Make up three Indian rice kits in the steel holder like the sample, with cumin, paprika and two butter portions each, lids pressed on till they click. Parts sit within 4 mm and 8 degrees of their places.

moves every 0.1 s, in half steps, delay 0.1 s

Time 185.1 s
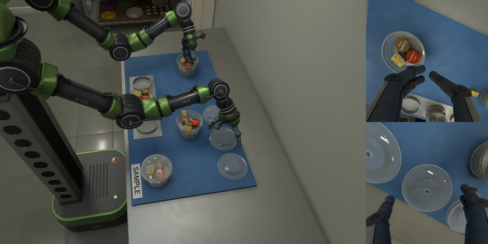C551 R550727419500600500424500565126t500425646i512574647m488574647e453679409 L512707521501600502544502410007t500513646i512489647m488489646e427686515

hold
R496510498 Lt500508500i500492500m500491500
R495524497 Lt500516500i500483500m500483500
R495532497 Lt500524500i500476500m500476500
R496530498501500498500 Lt500527500i500473500m500473500
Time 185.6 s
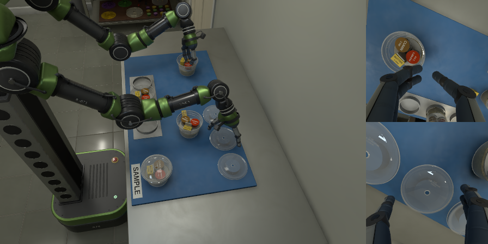C551 R550729419500600500424500565126t500425646i512574647m488574647e453680409 L512707521501600502544501410027t500523646i512479647m488479647e427686515

R498520499 Lt500528500i500472500m500472500
R496514498 Lt500528500i500471500m500471500
Lt500528499i500471499m500472499
Lt500521499i500478499m500478499
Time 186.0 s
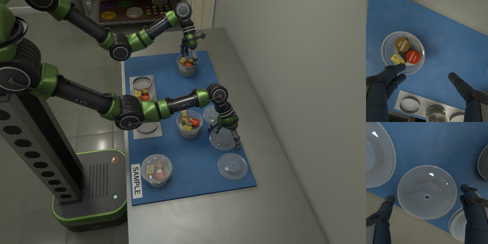C551 R549733419500600500424500565126t500425646i512574647m488574647e452680408 L512707521501600502544501410094t500556647i512445648m488445647e427686515

hold
hold
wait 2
Rt500508500i500492500m500491500
R498498499t500508501i500497500m500496500
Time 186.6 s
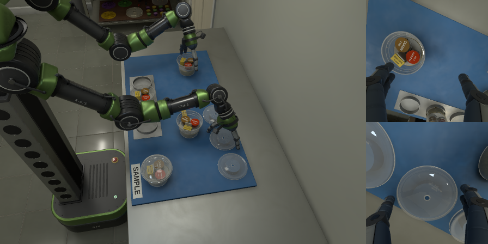C551 R549733419500600500424500565126t500425646i512574647m488574647e452681408 L512707521501600502544501410126t500573645i512428646m488428646e427686515

Rt500504502i500497501m500497501
Rt500503499i500497499m500498499
Ri500497499
Rt500501499m500498499
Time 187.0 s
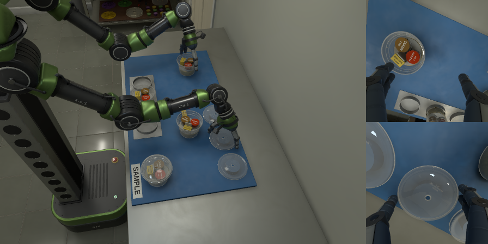C551 R549733419500600500424500565120t500432647i512569648m488569648e452681408 L512707521501600502544501410126t500573645i512428646m488428646e427686515

Rt500500501i500501500m500501500
Rt500505503i500497502m500497502
Rt500511503i500493503m500493503
Ri500492502m500492502
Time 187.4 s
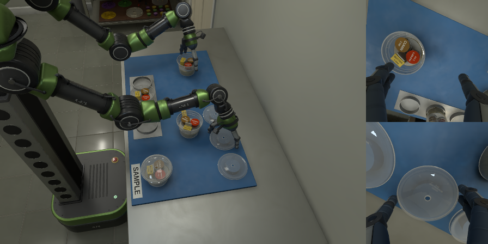C551 R549733419500600500424500565119t500432646i512568647m488568647e452681408 L512707521501600502544501410126t500573645i512428646m488428646e427686515

Ri500492502m500491502
R498496499i500491502
R497484501t500509502i500492502
R496464500
R488430506500498500500
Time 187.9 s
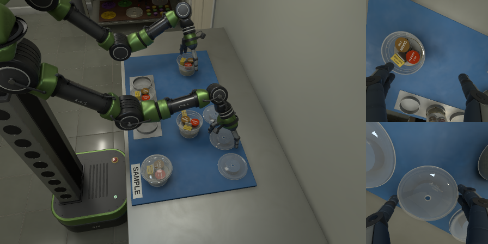C551 R549732419500600500424500565115t500434647i512567648m488567647e452681408 L512707521501600502544501410126t500573645i512428646m488428646e427686515

R473390514500496500500
R451366528500492500500
R425360542500488500500
R398376556501484503500
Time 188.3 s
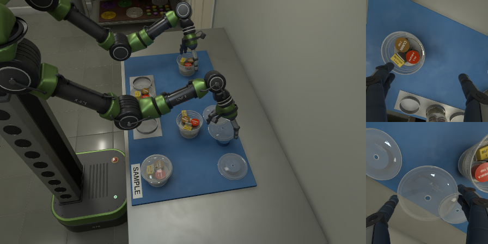C551 R545715422501600500422501563115t500434647i512567648m488567647e451681409 L512707521501600502544502410126t500573645i512428646m488428646e427686515

R376398570501480503500
R361424578501478503500
R352448585499476502500
R346468587499476502500
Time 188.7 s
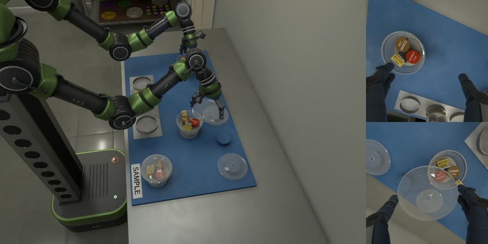C551 R526699433501600501416501554115t500434647i512567648m488567647e443686413 L512707521501600502544501410126t500573645i512428646m488428646e427686515

R344486588499476502500
R343500589499476502500
R343510589501474503500
R344520588501474503500
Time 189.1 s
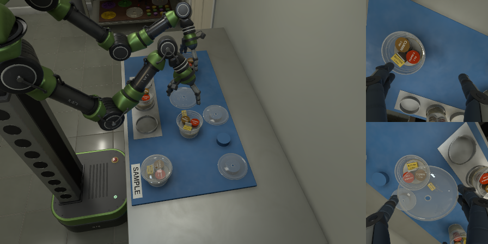C551 R502697448501600500409501542115t500434647i512567648m488567647e430693417 L512707521501600502544501410126t500573645i512428646m488428646e427686515

R344530586501476503500
R346540587499476502500
R349548586499476502500
R360554580499478502500
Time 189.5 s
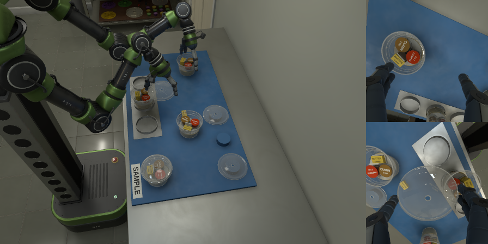C551 R477701462501600500404501529115t500434647i512567648m488567647e415699418 L512707521501600502544501410126t500573645i512428646m488428646e427686515

R376560570501480503500
R405558552501484503500
R439550531
R469536514
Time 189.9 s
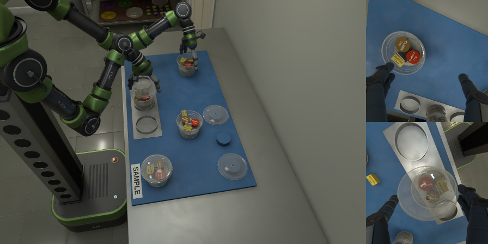C551 R458711473500600500402500519115t500434647i512567648m488567647e404703416 L512707521501600502544501410126t500573645i512428646m488428646e427686515

R489522504
R496512500
R498506499
hold
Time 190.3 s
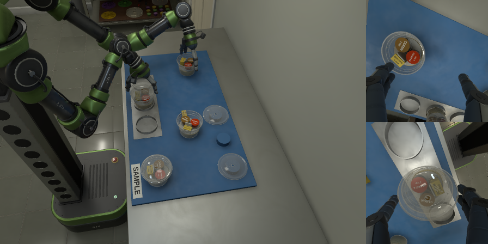C551 R456715474499600500402499517115t500434647i512567648m488567647e401704414 L512707521501600502544501410126t500573645i512428646m488428646e427686515

hold
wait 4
R498500495
hold
hold
